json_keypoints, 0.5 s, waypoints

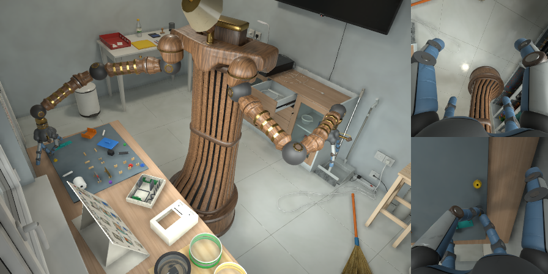R 730 -685 46, 5 2 -100, 47 -88 0, 5, tips 0 -12 178, 128 0 171, 0 13 179, -126 0 173. L -153 713 211, 0 0 -100, 66 75 0, 195, tips 0 110 179, 110 0 179, 0 -110 179, -110 0 179. Base. Camera 1322 836 1279, -66 -42 -62, -58 82 6
{"right": {"points": [724.3, -687.2, 165.6, 723.7, -673.4, 45.7, 735.7, -695.9, 45.8], "thumb": [0.0, -11.9, 178.2], "index": [128.2, -0.1, 171.2], "middle": [0.2, 13.2, 179.3], "ring": [-125.9, 0.0, 173.0]}, "left": {"points": [-152.6, 713.7, 331.2, -81.4, 794.1, 210.9, -223.6, 632.3, 211.5], "thumb": [0.0, 109.7, 178.9], "index": [109.8, 0.0, 178.8], "middle": [0.0, -109.8, 178.8], "ring": [-109.8, 0.0, 178.8]}, "base": [0.0, 0.0, 0.000]}

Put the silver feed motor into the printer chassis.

{"right": {"points": [724.2, -687.8, 186.0, 725.2, -676.4, 66.1, 734.6, -694.1, 66.2], "thumb": [0.0, 4.1, 168.1], "index": [122.2, -0.1, 174.0], "middle": [0.1, -12.9, 161.4], "ring": [-129.0, 0.0, 170.7]}, "left": {"points": [-152.7, 713.9, 331.1, -81.6, 794.2, 210.7, -223.8, 632.4, 211.4]}, "base": [0.1, -0.1, 0.000]}
